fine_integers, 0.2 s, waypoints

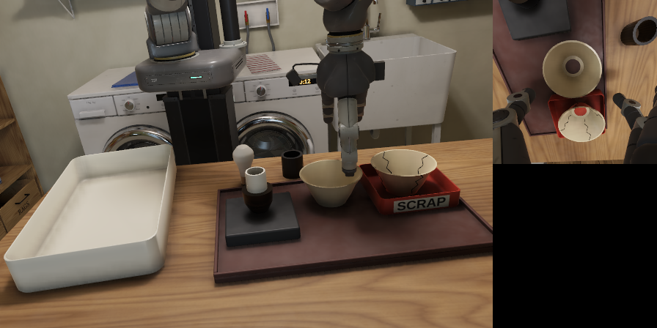R 528 485 126, 1 0 -100, -100 -2 -1, 132, tips 0 -79 176, 30 125 157, 0 77 178, -30 124 157. Camera 1251 458 440, -88 -21 -42, -17 98 -11
52770,48516,12618,-22371,21927,-51,13227,0,-7898,17646,3034,12454,15692,0,7659,17802,-3034,12447,15717

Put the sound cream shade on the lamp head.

53336,45984,12199,-22159,22294,46,13314,0,-7912,17637,3034,12418,15740,0,7699,17793,-3034,12437,15727
